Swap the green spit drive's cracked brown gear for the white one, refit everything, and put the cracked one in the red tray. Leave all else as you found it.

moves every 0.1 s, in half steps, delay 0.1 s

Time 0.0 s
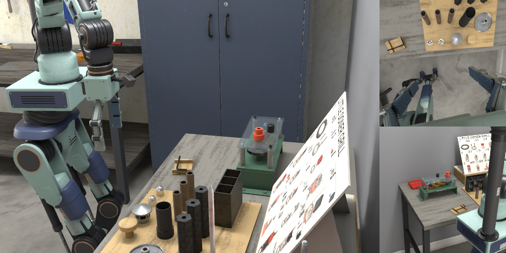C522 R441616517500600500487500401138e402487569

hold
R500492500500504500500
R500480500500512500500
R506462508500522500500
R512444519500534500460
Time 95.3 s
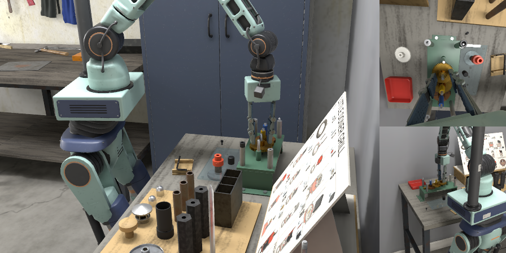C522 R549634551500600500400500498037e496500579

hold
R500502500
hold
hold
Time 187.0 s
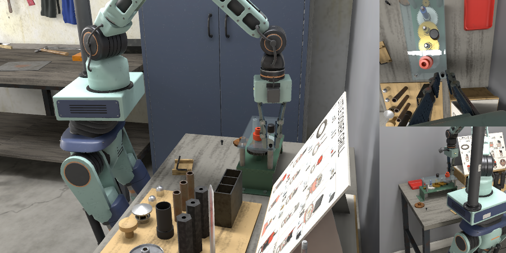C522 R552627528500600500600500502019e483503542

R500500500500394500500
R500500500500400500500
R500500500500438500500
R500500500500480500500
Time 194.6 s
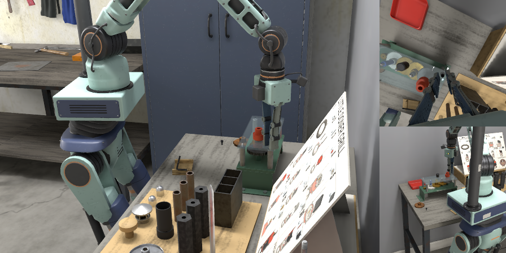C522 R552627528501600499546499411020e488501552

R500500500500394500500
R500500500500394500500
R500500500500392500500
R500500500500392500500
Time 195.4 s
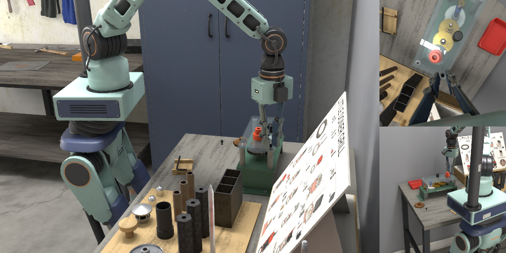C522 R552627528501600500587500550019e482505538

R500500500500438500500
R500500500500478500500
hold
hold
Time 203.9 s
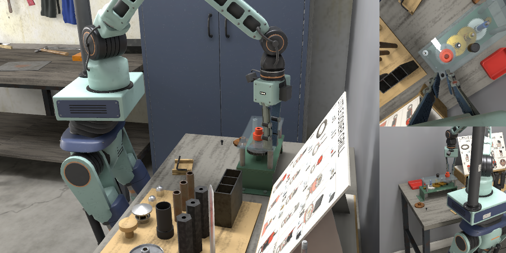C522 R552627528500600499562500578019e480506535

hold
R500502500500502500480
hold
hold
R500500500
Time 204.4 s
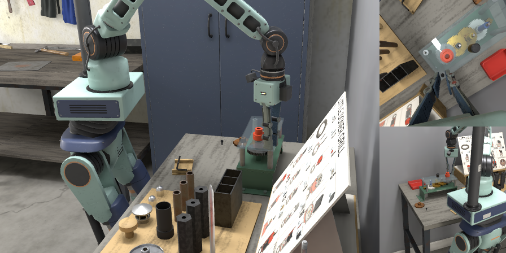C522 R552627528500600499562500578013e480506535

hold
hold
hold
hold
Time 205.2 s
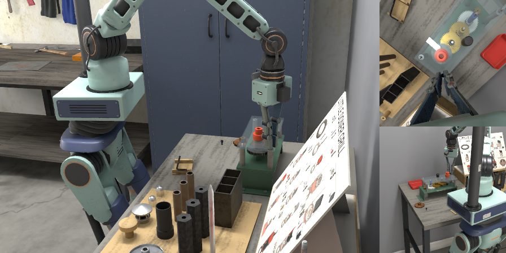C522 R552627528500600500584500554008e481505537

R500500500500606500500
R500500500500608500500
R500500500500608500500
R500500500500608500500
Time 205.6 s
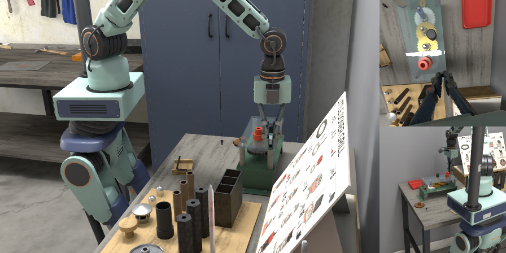C522 R552627528500600500597500477008e485503544

R500500500500608500500
R500500500500606500500
R500500500500608500500
R500500500500608500500
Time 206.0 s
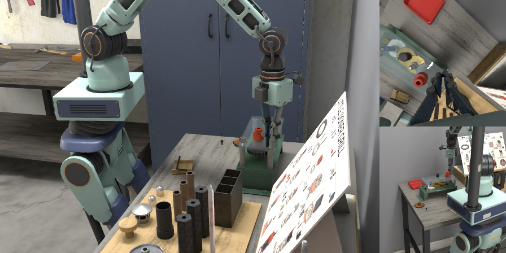C522 R552627528500600500550500414008e488502551

R500500500500608500500
R500500500500606500500
R500500500500606500500
R500500500500606500500
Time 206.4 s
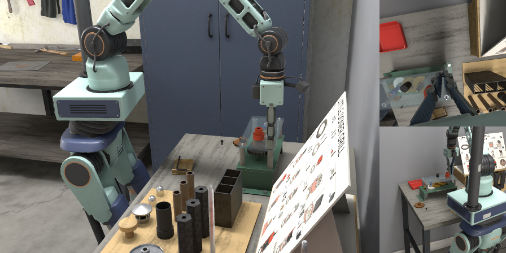C522 R552627528501600500472500404008e491501558

R500500500500606500500
R500500500500606500500
R500500500500608500500
R500500500500606500500
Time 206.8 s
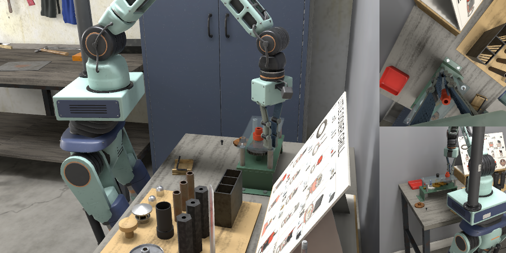C522 R552627528501600500411501454008e494502565

R500500500499606501500
R500500500500606500500
R500500500500606500500
R500500500500608500500
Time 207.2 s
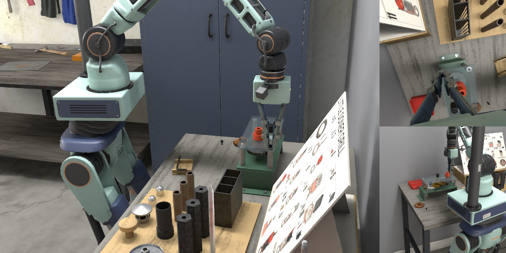C522 R552627528501600500405501532008e498504572

R500500500500606500500
R500500500500606500500
R500502500500606500500
R500502500500608500500
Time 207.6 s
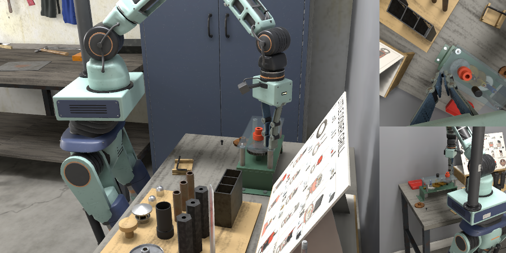C522 R552627528501600500458500591008e501507579

R500502500500608500500
R500502500500606500500
R500502500500608500500
R500502500499602501500
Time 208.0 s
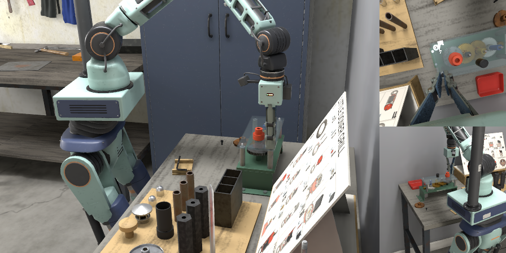C522 R552627528501600500535499594008e504510585

R500502500499564501500
R500502500500522500511
hold
hold
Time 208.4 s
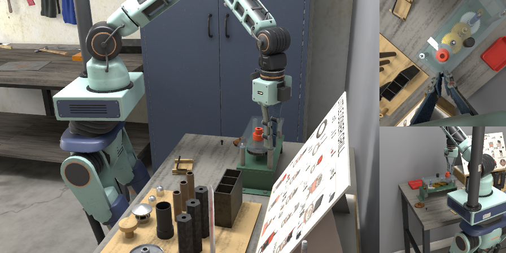C522 R552627528501600500576499565010e506513589

hold
hold
hold
R499492499500492500500
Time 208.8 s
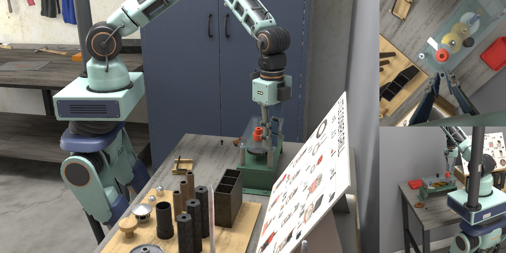C522 R552627528501600500576499565019e506513589

R499476499500482500500
R499454501500468500500
R497442509500456500500
R494452521500446500500
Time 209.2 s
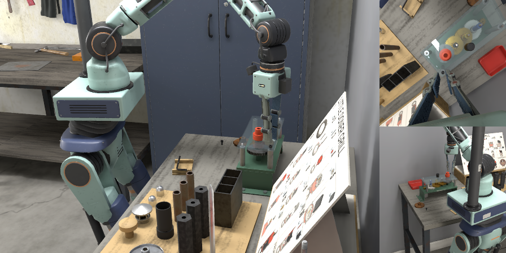C522 R552620528501600500563499578019e504510589

R487470534500438503500
R479488554500426503500
R473496573500414500500
R467500585500406500500
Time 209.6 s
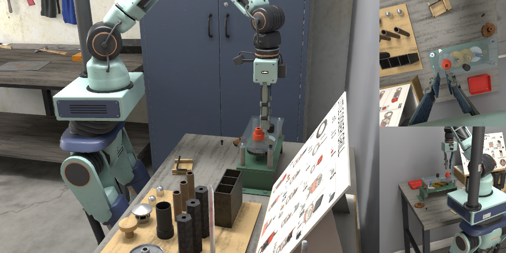C522 R548614538500600500516500599019e496501591

R466500589500402500500
R468500590501398501500
R468500590501396501500
R468500590500398500500
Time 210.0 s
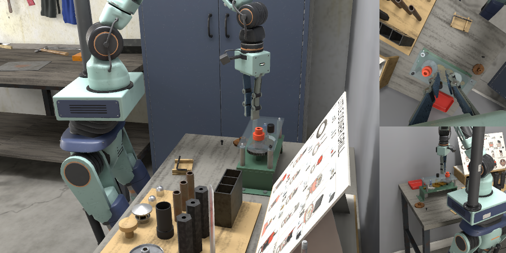C522 R541614557501600500445501583019e484491594

R468502587500398500500
R470504582501400501500
R473510576501402501500
R471520577501404501500
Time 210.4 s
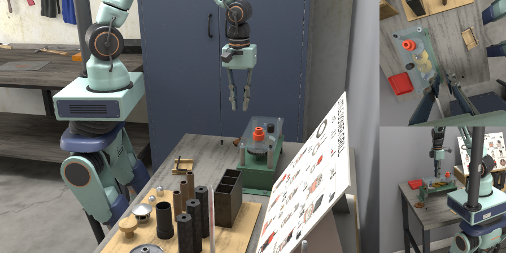C522 R534615576501600500402501521020e474485595

R470530582500406500500
R469540583500402500500
R470544579501400501500
R473548570501400501500
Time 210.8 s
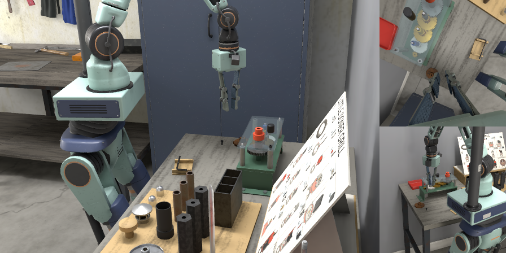C522 R527622593501600500414501450020e472484596

R477550563500400500500
R482556549500404500500
R488566533501410501500
R494576519501412501500
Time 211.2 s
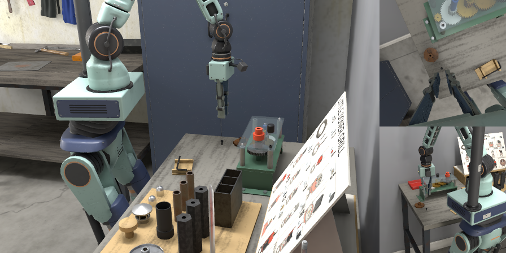C522 R523634606501600499471499404019e478487598

R499574507503418500500
R499556501501438499500
R500534500501460499500
R500516503500480500500
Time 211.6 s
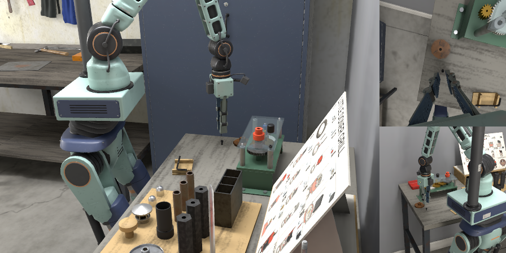C522 R522648607501600500524500403019e490496597

hold
R501500499
hold
hold
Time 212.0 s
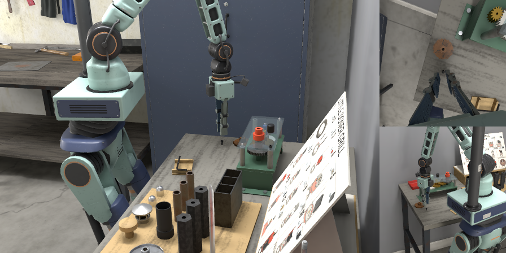C522 R522650607500600500529500404019e492498597

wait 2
R499508499
R496518499
R496530499
R497534497
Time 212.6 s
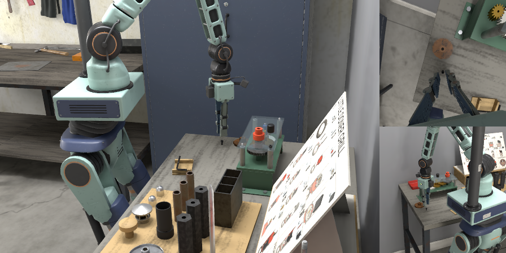C522 R522652607500600500529500404019e493499597

R500528500
R499520501
R499512501
R500504500500500500480
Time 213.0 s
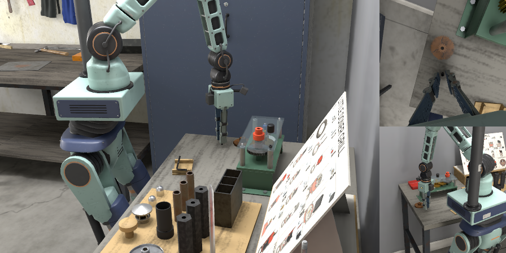C522 R522658607500600500529500404019e498504599

hold
R500502500
hold
hold
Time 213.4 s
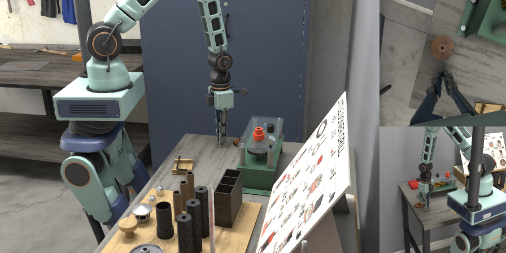C522 R522658607500600500529500404009e498504599

R500490500500484500500
R500476500500466500500
R500452500500440500500
R500434500500418500500
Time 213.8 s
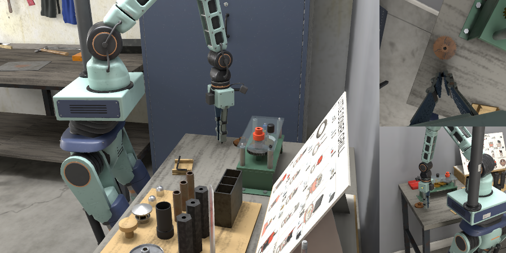C522 R522656607500600500540500408008e496502598

R500424500500404500500
R501426499500402500500
R504430496501400501500
R511436491500400503500
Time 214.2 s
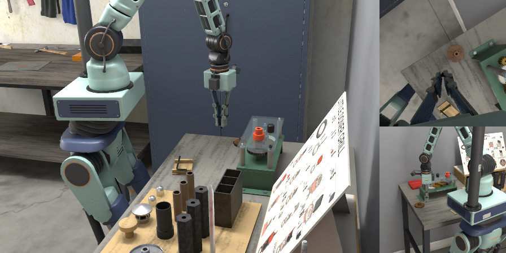C522 R522640607501600500589499454008e487492587

R522440482499400501500
R532444475500402500500
R541452467501404501500
R548458460501400501500
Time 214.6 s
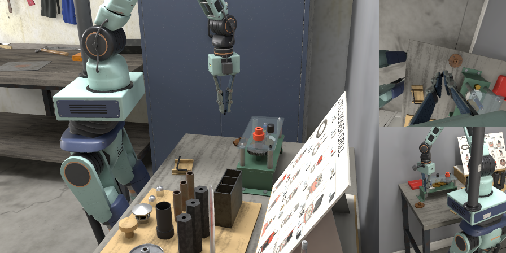C522 R526627603501600499596499527008e480488574

R552470459500400500500
R554478457500402500500
R558488456500402500500e518530446
R558496456500404500500
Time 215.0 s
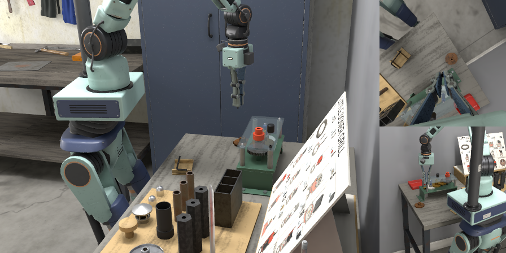C522 R537619594500600500552500586008e480492560

R545506463500416500500
R533512473500430497500
R519518485500452497500
R508520494500474500500
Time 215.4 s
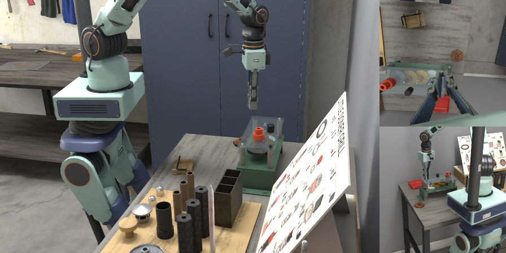C522 R547620586500600500491500600008e485500550

R504514498500490500500
R501506499
hold
hold
